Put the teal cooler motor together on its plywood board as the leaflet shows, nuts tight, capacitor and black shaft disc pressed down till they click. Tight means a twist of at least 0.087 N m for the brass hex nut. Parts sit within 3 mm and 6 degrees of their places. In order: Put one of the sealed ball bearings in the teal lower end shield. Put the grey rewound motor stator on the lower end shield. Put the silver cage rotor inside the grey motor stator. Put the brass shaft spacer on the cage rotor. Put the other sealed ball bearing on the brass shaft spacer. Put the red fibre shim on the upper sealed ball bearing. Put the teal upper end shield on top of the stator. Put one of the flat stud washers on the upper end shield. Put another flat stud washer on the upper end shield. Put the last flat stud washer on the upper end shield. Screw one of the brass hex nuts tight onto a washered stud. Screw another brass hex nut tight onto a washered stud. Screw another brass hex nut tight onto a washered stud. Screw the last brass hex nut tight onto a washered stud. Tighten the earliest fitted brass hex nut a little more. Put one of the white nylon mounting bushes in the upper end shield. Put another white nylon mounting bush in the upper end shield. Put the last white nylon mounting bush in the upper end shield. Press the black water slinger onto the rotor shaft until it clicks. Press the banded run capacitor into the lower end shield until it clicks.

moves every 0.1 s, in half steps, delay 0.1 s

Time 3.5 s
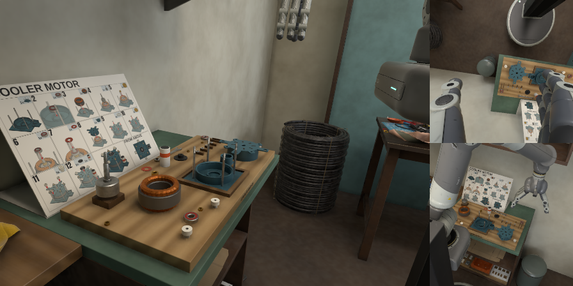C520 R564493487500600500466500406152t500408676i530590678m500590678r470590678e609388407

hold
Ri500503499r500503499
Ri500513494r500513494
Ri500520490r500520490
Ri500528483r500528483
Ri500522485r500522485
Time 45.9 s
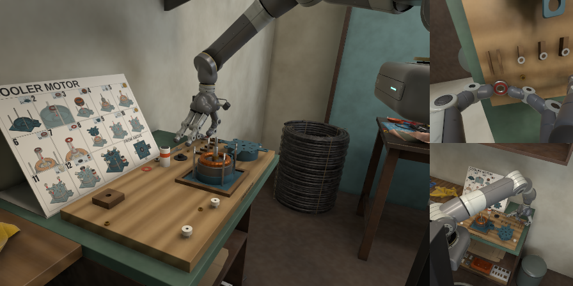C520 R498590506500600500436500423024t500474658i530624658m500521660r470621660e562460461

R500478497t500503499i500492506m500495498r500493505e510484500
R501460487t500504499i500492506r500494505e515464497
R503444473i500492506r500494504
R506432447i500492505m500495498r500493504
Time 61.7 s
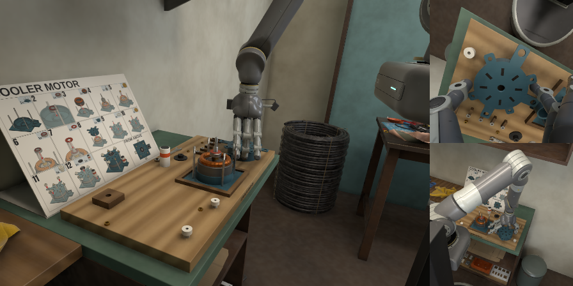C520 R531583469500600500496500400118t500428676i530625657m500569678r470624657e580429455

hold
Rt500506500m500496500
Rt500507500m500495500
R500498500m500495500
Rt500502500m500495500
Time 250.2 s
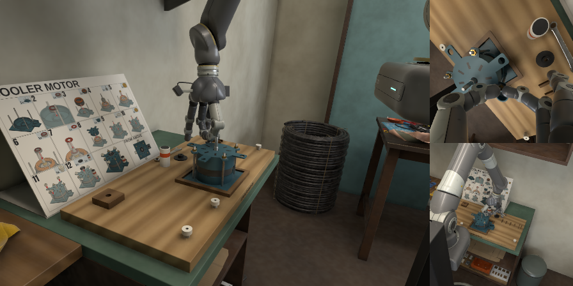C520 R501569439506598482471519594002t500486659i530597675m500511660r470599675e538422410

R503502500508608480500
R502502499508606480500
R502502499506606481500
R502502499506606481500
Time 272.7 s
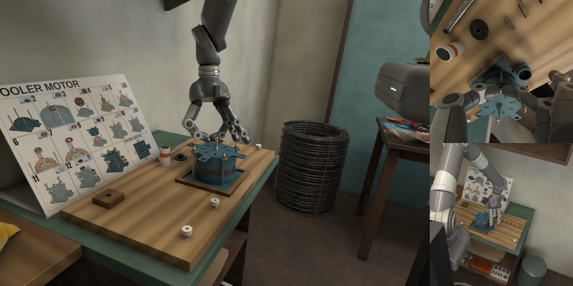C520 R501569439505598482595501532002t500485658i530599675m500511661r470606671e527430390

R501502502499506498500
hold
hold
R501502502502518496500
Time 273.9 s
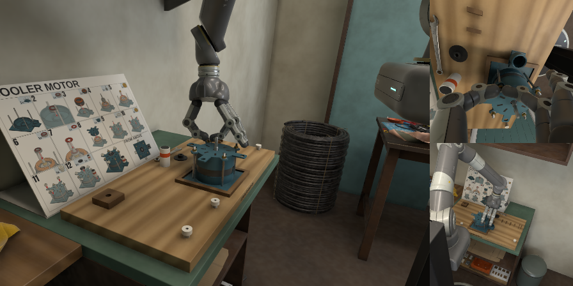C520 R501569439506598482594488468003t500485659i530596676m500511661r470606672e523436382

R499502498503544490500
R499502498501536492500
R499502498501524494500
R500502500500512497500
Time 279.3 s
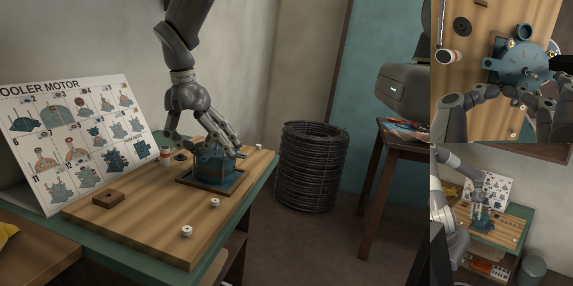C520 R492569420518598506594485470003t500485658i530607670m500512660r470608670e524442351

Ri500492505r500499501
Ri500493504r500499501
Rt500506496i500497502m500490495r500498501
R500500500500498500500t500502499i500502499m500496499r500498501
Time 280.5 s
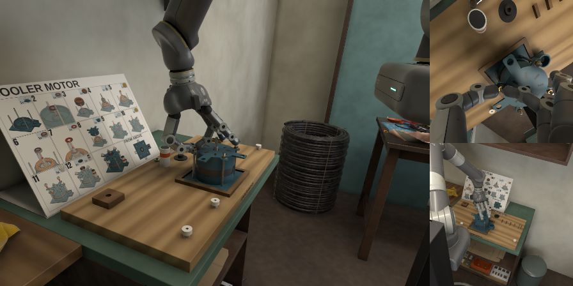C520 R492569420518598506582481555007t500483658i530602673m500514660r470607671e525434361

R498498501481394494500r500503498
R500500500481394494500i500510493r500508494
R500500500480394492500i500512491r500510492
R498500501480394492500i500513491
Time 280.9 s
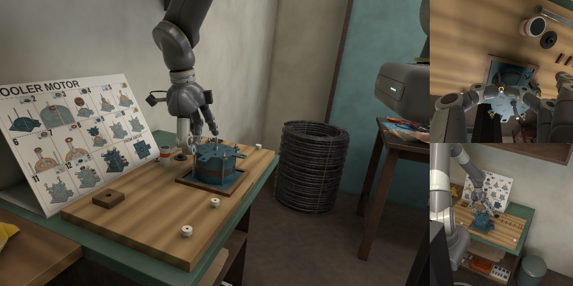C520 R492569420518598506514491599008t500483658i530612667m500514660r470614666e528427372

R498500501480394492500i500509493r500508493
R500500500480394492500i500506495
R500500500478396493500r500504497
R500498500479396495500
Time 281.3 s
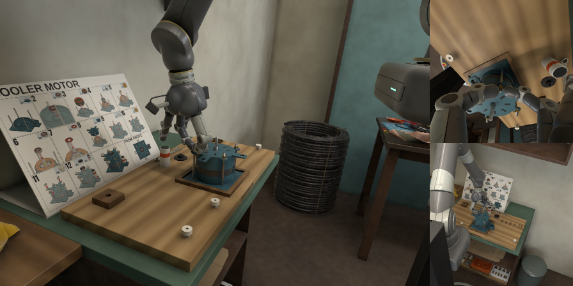C520 R491570420519598506437507577008t500483658i530623658m500514660r470623658e530424383

R500500500481402494500
R500500497489440495500
R499500498496480498500
R500500500
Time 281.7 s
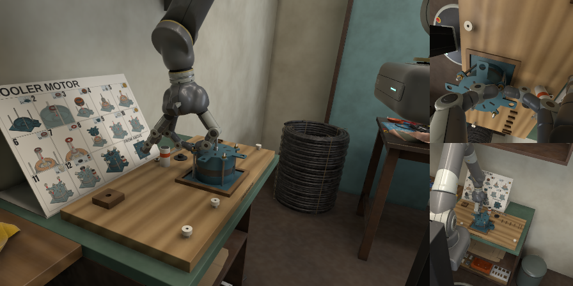C520 R491569420518598506406516529008t500483658i530624657m500514660r470625657e532422392

Rt500501500
Rm500495500
Rt500501500
Rt500500499m500495500
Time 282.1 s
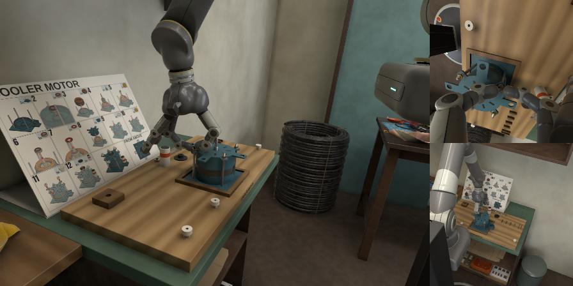C520 R491569420518598506406516529006t500483658i530624657m500512660r470625657e532422392

Rt500501499m500499499
R500500500501502502500t500505497i500497502m500493495r500498501
R502502499501512502500t500511494i500493506m500484489r500495504
R502502499504524502500t500516491i500492506m500476483r500493506
R500500500507542503500t500516490i500492506m500474481r500492506
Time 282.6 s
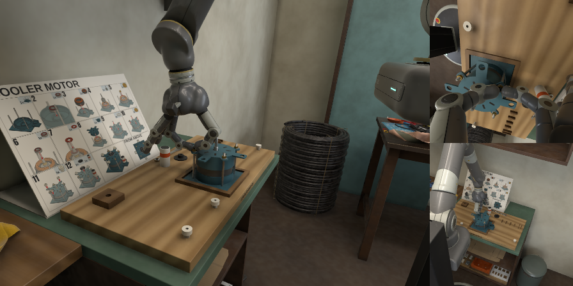C520 R491569420518598506407515533003t500484657i530621659m500511660r470622659e532422392

R500500500510556503500t500517490i500492506r500492506
R500502500512562503500i500492505m500473481r500492506
R500502500512562503500i500492505r500492505
R500502500512562503500i500492505m500473480r500492505e490508465
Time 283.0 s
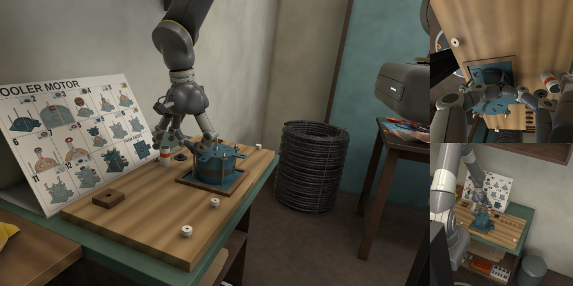C520 R491569420518598506426509567003t500485658i530612667m500511660r470613666e531423387

R500502500512564503500i500492505r500492505
R500502500512568503500i500492504r500492505
R500502500512570503500i500491504r500492504
R500502500512564503500
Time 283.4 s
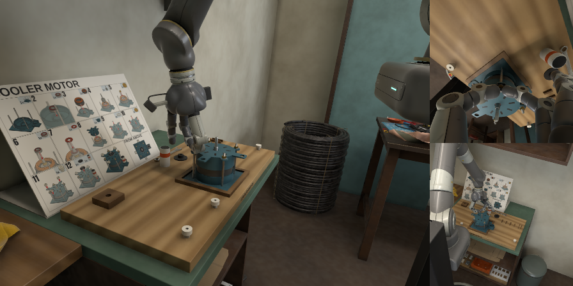C520 R491569420518598506467501594002t500486657i530602673m500511661r470603672e529424380

R500502500510552503500
R500502500507538503500i500498502m500472479r500496501
R500502500506526501500
R500502500504514499500
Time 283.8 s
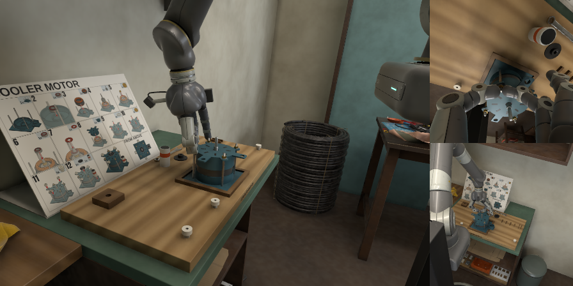C520 R491569420518598505507493600002t500486657i530596675m500511661r470597675e528426375

hold
hold
R501502502504516502500
R501502502507534503500
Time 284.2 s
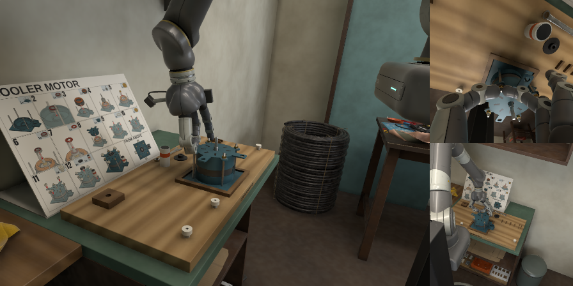C520 R491569420518598506513492599002t500486657i530595677m500511661r470594676e528427374

R500502500508544501500
R500502500508546501500
R501502502510546503500t500515491m500471478
R501502502510546503500
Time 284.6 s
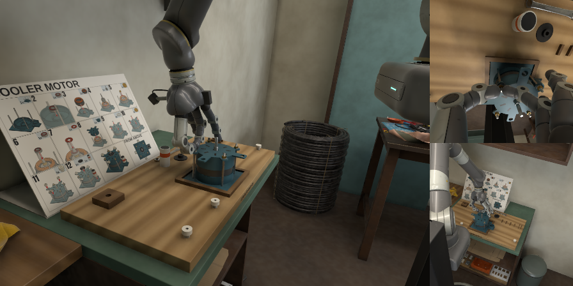C520 R491569420518598506542487590002t500486657i530595677m500512661r470594676e527428370

R501502502508546501500
R501502502508546501500
R501502502510546503500
R500502500510544503500
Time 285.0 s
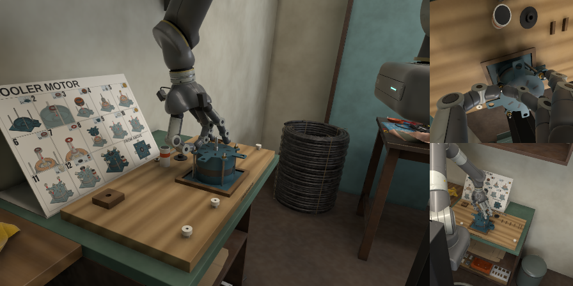C520 R492569420518598505570483569003t500486657i530595677m500512662r470594676e526431365

R502502499507536503500
R502502499506526501500
R502502499502514499500m500471476
hold
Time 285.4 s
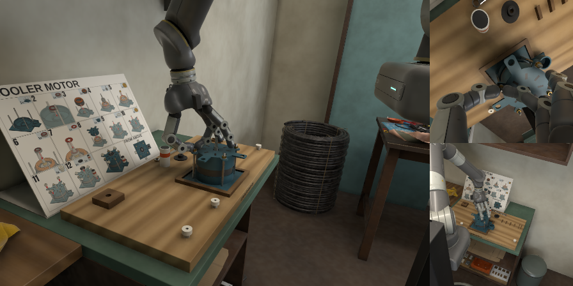C520 R492569420517598506587482547003t500485658i530595677m500512662r470594676e526433361

hold
Rt500512493m500477483
R500500500t500504498m500491495
Rt500499500m500501500
R500496500t500498500m500502500
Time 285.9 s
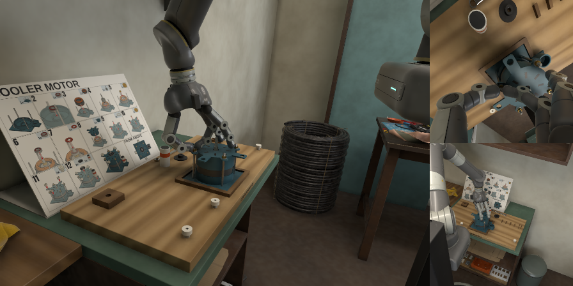C520 R492569420518598505587482545003t500485658i530595677m500512662r470594676e525433361

R500486500t500496500m500504500
R502476499t500495500m500504500
R506472491501500502500t500491500i500514492m500510499r500513493
R509472479500500503500t500493500i500520488m500508499r500517491
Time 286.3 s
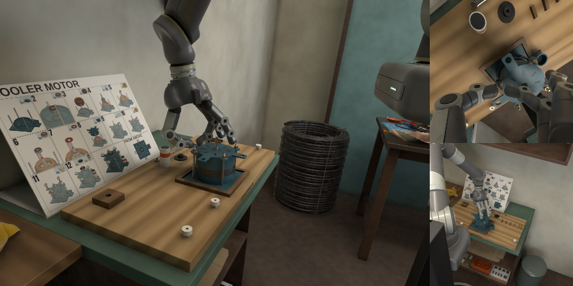C520 R492566420518598506587482545011t500481658i530595676m500516662r470594676e527432361

R521474453498500504500t500496500i500520487m500505499r500522487
R530480429497500507500i500515489
R541496409497498512500i500511492m500500499r500510493
R545512401495498513500r500508494
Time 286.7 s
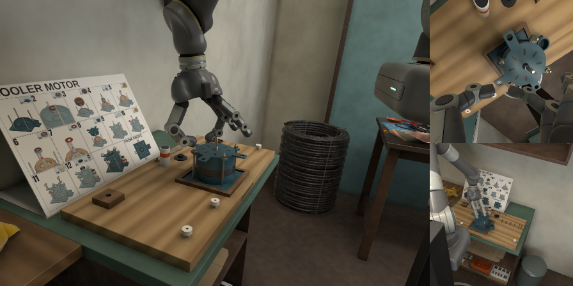C520 R497561408513599504588487546023t500476658i530618662m500522661r470617663e534423355

R540534412495498513500i500505496r500506495
R533554430495498511500r500504496
R522564455497498510500r500502498
R511564475497498507500
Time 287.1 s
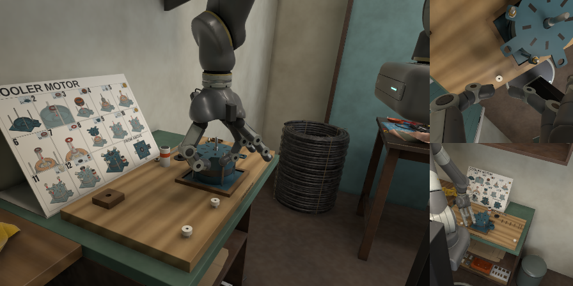C520 R505570390503600501588497547023t500476658i530624657m500522660r470623658e541417351

R506548488496500505500
R502528496
R500512500
hold
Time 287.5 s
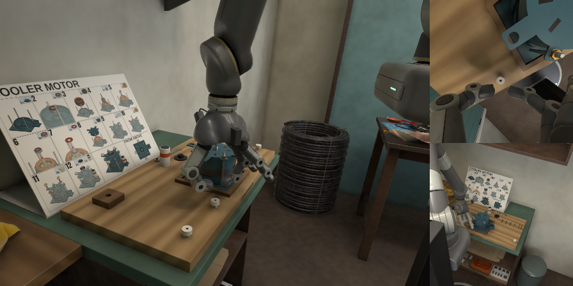C520 R506579387500600500588500548023t500476658i530625657m500522660r470624657e536421355

R500500500
hold
R500502500
R500512500500498500500
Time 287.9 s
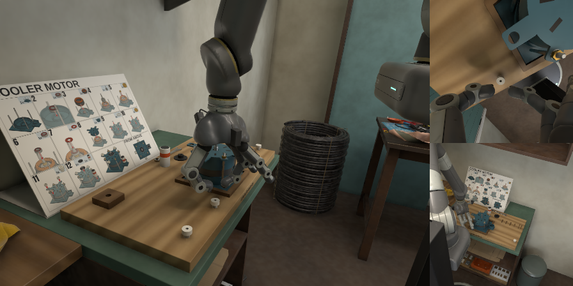C520 R506579387500600500588500548023t500476658i530625657m500522660r470625657e535421356

R500524500e487518502
R500532500
R500532500
R500522500
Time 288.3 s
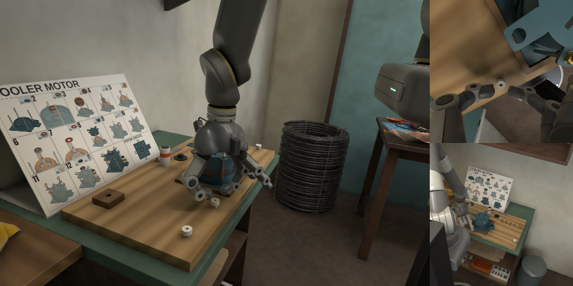C520 R506585387500600500587500548023t500476658i530625657m500522660r470624657e532425356

R501512502
R500504500
hold
hold
Rt500504500m500496500
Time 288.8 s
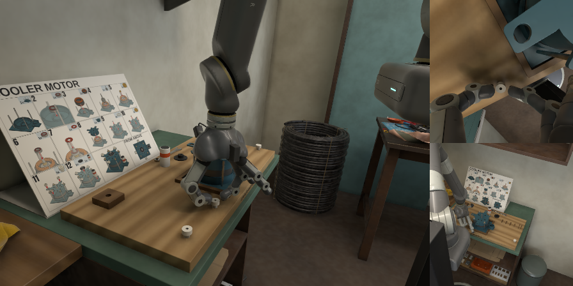C520 R506587387500600500588500548023t500476658i530625657m500522660r470624657e530427358

R500500500t500505500m500495500
Rm500495500
Rt500504500m500495500
Rt500503500m500495500
R500500500t500503500m500495500
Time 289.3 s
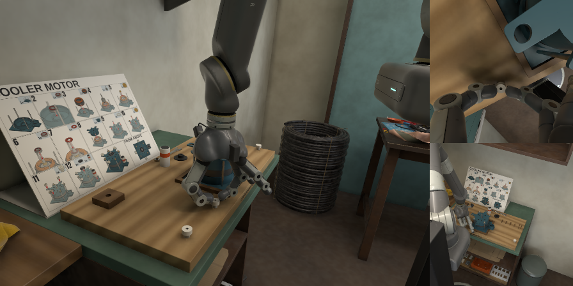C520 R506587387500600500588500548013t500480658i530625657m500517660r470624657e530427358

Rt500500499i500499501m500498499r500499501
Rt500502497i500494505m500495497r500496504
R500500500i500493506r500493506
R500492500t500504498i500492506m500494498r500492506
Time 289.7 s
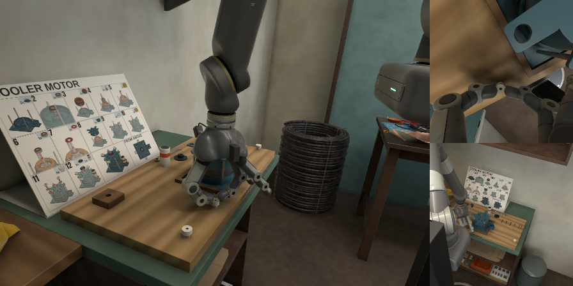C520 R506587387500600500588500548012t500480658i530622659m500515660r470623659e530427358

R500480500i500492506m500495498r500492506
R500458500i500492506r500492506
R501434502500498500500i500492505r500492505
R505408507500492500500i500492505r500492505
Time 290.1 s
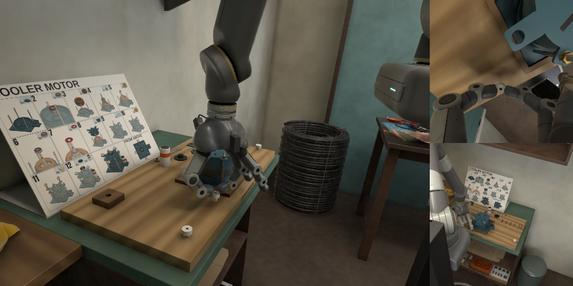C520 R506580387500600500587500548011t500481658i530612667m500515660r470613666e533424356

R510392517502484499500i500492505m500494497r500492505
R526396543502476499500i500492504r500493504
R539414568500470500500i500494503r500494504
R551446592499466498500
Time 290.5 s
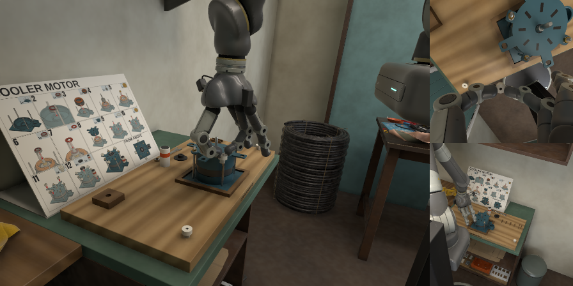C520 R510558394499600500580501560011t500481658i530602673m500515660r470603672e548408355

R559476603500466497500
R552508590500472497500
R539532568502480499500
R523540540502488499500
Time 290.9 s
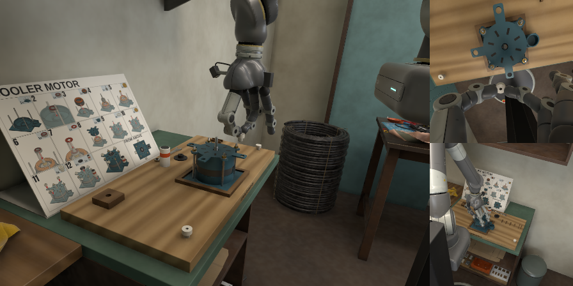C520 R521555413499600500564501577011t500481658i530600673m500515660r470601674e553401371

R510534515
R503518500500498500500
R500504500
hold
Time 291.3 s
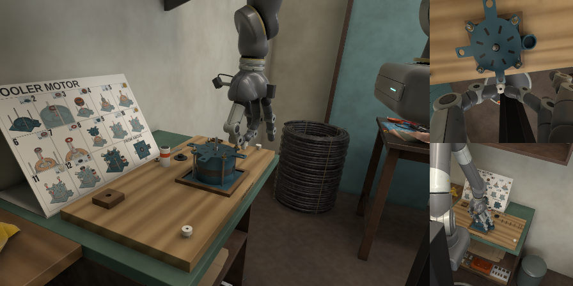C520 R523561417500600500560500580011t500481658i530600673m500515660r470601674e548405378

hold
R499512498504500502500
R499522498507500503500
R501526502
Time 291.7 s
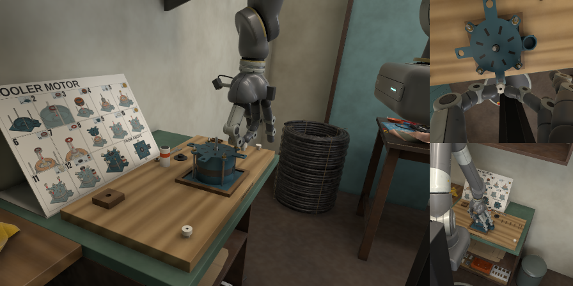C520 R523563417499600502560499580011t500481658i530600673m500515660r470601674e548405379

R498524501
R498520501
R500516500
hold
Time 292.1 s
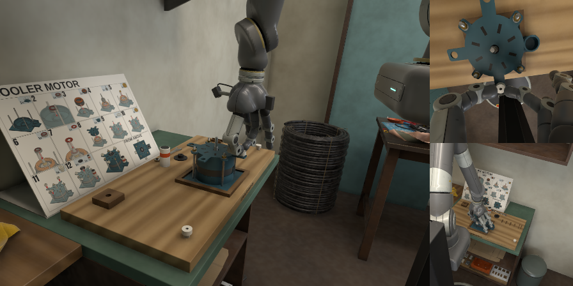C520 R523568417499600503560499580011t500481658i530600673m500515660r470601674e544408381

hold
hold
Rt500503498m500496498
Rt500501499m500499499
Rt500499500m500501500
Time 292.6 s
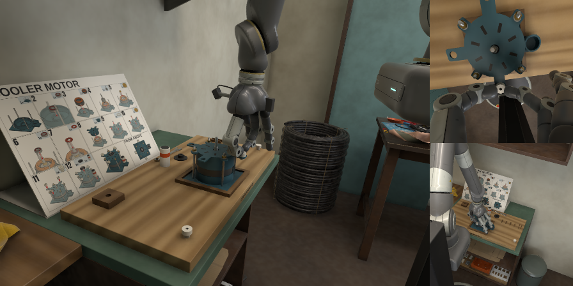C520 R523569417499600503560499580011t500481658i530600673m500515660r470601674e544409382

Rt500497500m500502500
Rt500496500m500504500
Rt500495500i500510494m500507500r500510494
Ri500517490r500516490
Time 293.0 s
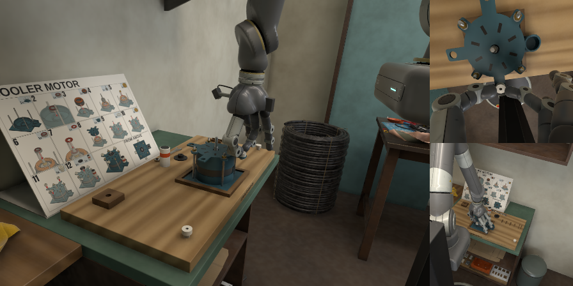C520 R523569417499600503560499580015t500479658i530600673m500517660r470601674e544409382

Rt500498500i500519488m500503500r500516489
Ri500513491r500513490
Ri500508494r500509492
Ri500504496r500507494
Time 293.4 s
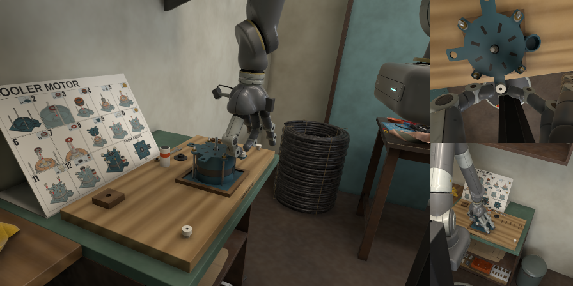C520 R523569417499600503560499580023t500476658i530620661m500522660r470617663e544409382

R499490498
R496480491i500503497
R485472469500498500500i500503497
R470470445500494500500i500503497
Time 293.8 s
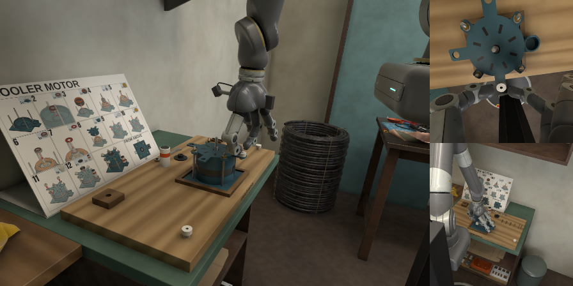C520 R522566416498600503560499580023t500475658i530620661m500522660r470624657e545407380

R455472419499492498500i500503497
R445474402499490498500i500503497
R442482394499488498500i500503497
R440490393497488500500i500503497
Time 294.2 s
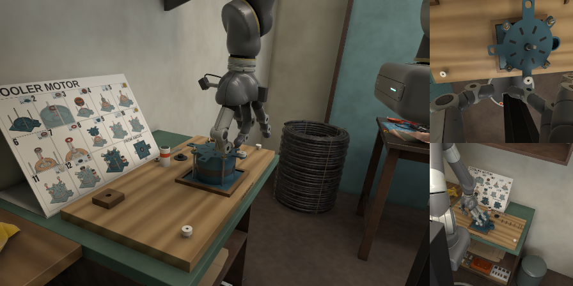C520 R513560400499600502556499583023t500475658i530619662m500522660r470624657e550405364

R440504393497488500500i500503497
R443516396500486500500i500503497
R447536402500488500500
R452554412497488500500i500505496
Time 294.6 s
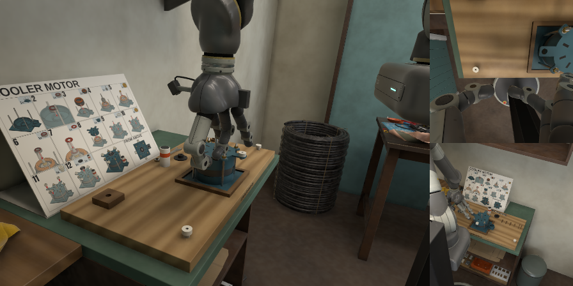C520 R500560376499600501548499588023t500475658i530616664m500522660r470624657e550410349

R465568437497490500500i500506495
R479574464497494502500
R491558484497496502500i500505496
R496536498i500505496
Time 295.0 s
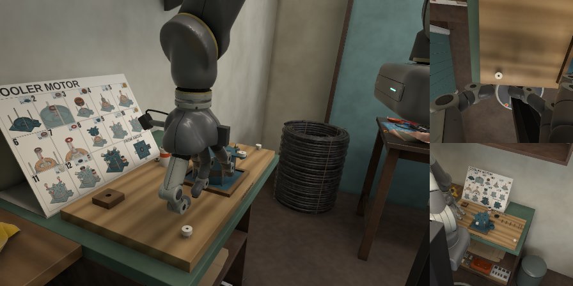C520 R492574361500600501541499591023t500475658i530618662m500522660r470624657e541422341

R500516503i500505496
R501504502i500503497
hold
hold
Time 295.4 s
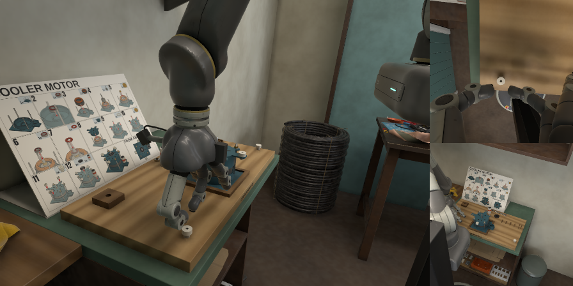C520 R492579361500600500540500592023t500475658i530623659m500522660r470624657e538425342

R498512501
R498526501
R501532502502498499500
R500530500
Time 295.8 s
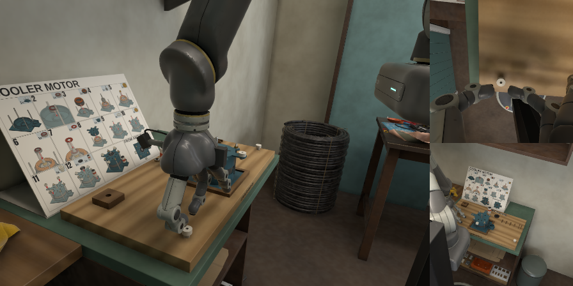C520 R492582361500600500540500591023t500475658i530624657m500522660r470624657e536427342

R500522500500500500500
R500512500
hold
R501502502
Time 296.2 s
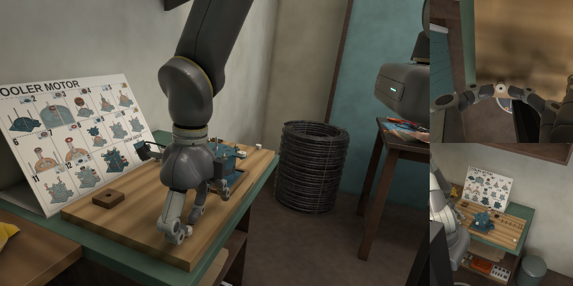C520 R492587361500600500540500592023t500475658i530624657m500522660r470624657e534430342

hold
hold
Rt500504500m500495500
R500498500t500505500
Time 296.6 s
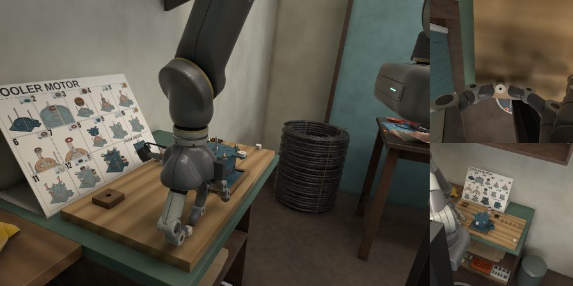C520 R492587361500600500540500592023t500475658i530624657m500522660r470624657e534430343

R499498498t500505500m500495500
Rt500504500m500495500
Rt500503500m500495500
Rt500503500m500495500
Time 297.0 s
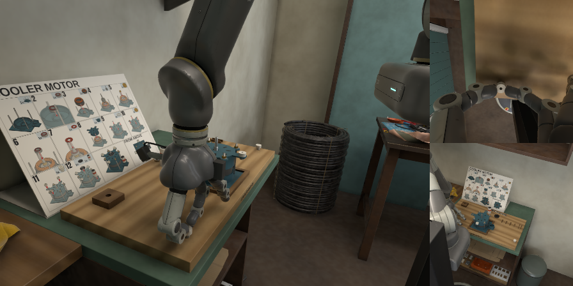C520 R492587361500600500540500592012t500480658i530624657m500516661r470624657e534430342

Rt500500498i500499501m500497498r500499501
Rt500502497i500493506m500495496r500494505
Rr500493506
R501492502t500504499i500492506m500495498r500492506
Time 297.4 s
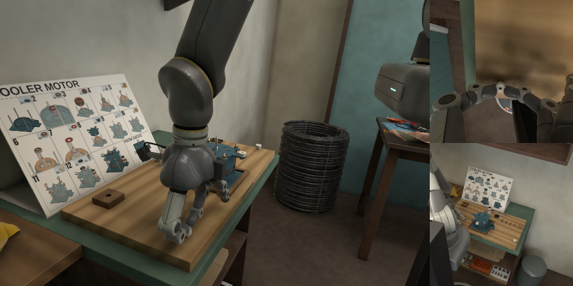C520 R492587361500600500540500592011t500480658i530621660m500514660r470621660e534430342

R501480502500496500500t500504499i500492506r500492506
R502462506500486500500i500492506r500492506
R502444513500472500500i500492505r500492505
R503426535500454500500i500492505r500492505
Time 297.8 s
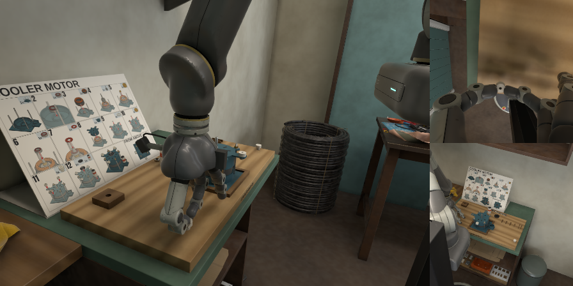C520 R492581362500600500533500595011t500480658i530612667m500514660r470612667e536427343

R506416557500438500500i500493504r500492505
R508422580499424498500i500493504r500493504
R511434595500418497500
R511450605500416497500
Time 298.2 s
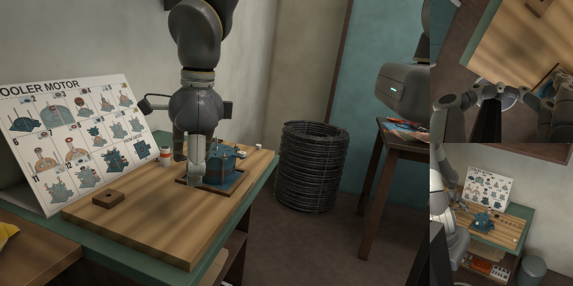C520 R493564376499600500482500598011t500480658i530603672m500514660r470602672e543413356

R512464607502418499500
R511478605500428500500
R510492596499442498500
R509506577500458497500
